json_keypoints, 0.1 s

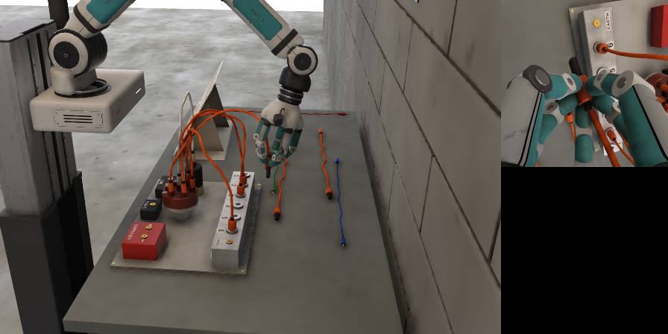R 559 -99 270, -27 -16 -95, -47 88 -1, 17, tips 0 -18 146, 14 -4 145, 10 11 145, -11 13 145, -14 -4 146. Base. Camera 633 -1346 832, -9 90 -42, 100 10 0
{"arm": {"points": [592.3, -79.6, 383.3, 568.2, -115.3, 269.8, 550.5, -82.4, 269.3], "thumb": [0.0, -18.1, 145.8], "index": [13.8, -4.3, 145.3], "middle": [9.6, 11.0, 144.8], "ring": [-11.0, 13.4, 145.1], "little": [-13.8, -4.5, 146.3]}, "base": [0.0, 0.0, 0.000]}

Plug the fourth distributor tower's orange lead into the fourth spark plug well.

{"arm": {"points": [596.7, -76.4, 357.8, 562.0, -89.3, 243.1, 550.9, -70.2, 246.5], "thumb": [0.0, -9.5, 141.1], "index": [2.0, -2.1, 139.1], "middle": [5.2, 4.1, 140.7], "ring": [-6.0, -0.5, 137.2], "little": [1.9, 3.4, 136.2]}, "base": [0.0, 0.1, 0.000]}
